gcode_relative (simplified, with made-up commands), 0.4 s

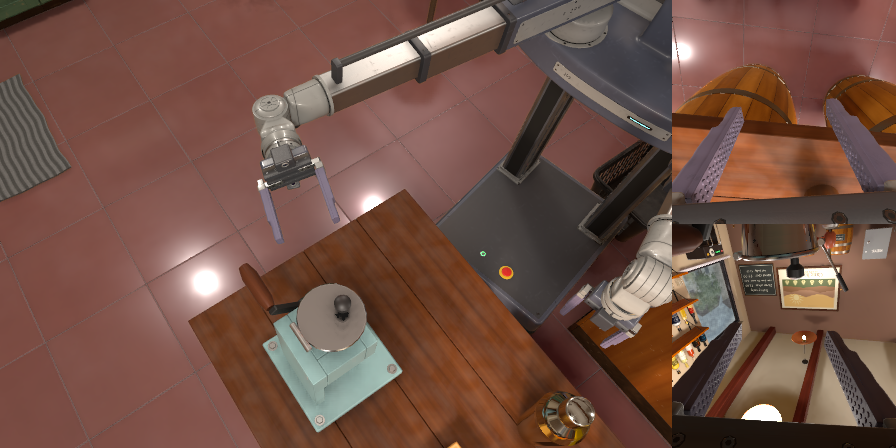R 867 -181 1236, 48 87 12, -87 46 19, 80. L 558 250 971, 0 0 -100, 0 100 0, 80. Camera 1109 114 1991, -33 -31 -89, -70 72 1

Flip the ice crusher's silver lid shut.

M2
